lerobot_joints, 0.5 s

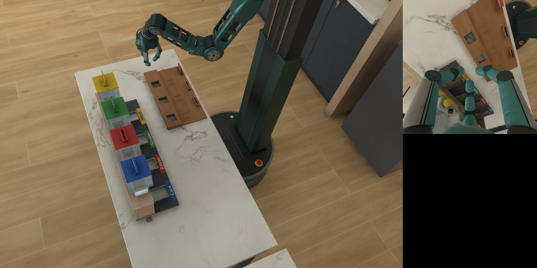R joints 17 19 109 -26 -97 -147, 466 -166 246, -3 1 -100, -49 87 2, 26, tips 0 -22 153, 19 11 153, -19 11 153. Torso joints 763. Base. Camera 758 933 1347, -27 -49 -83, -92 40 6
{"j1.pos": 16.7, "j2.pos": 19.0, "j3.pos": 108.6, "j4.pos": -26.5, "j5.pos": -97.2, "j6.pos": -147.4, "grip.pos": 18, "thumb_x.pos": 0.0, "thumb_y.pos": -21.6, "thumb_z.pos": 152.5, "index_x.pos": 18.5, "index_y.pos": 10.7, "index_z.pos": 152.7, "middle_x.pos": -18.6, "middle_y.pos": 10.7, "middle_z.pos": 152.8, "t1.pos": 763.0, "forward.pos": 0.0, "left.pos": 0.0, "turn_left.pos": 0.0}

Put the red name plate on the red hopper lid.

{"j1.pos": 30.6, "j2.pos": 3.2, "j3.pos": 114.2, "j4.pos": -19.1, "j5.pos": -82.3, "j6.pos": -154.1, "grip.pos": 18, "thumb_x.pos": 0.0, "thumb_y.pos": -21.9, "thumb_z.pos": 152.8, "index_x.pos": 18.9, "index_y.pos": 11.2, "index_z.pos": 152.8, "middle_x.pos": -18.4, "middle_y.pos": 10.8, "middle_z.pos": 152.8, "t1.pos": 763.1, "forward.pos": 0.1, "left.pos": 0.0, "turn_left.pos": 0.0}
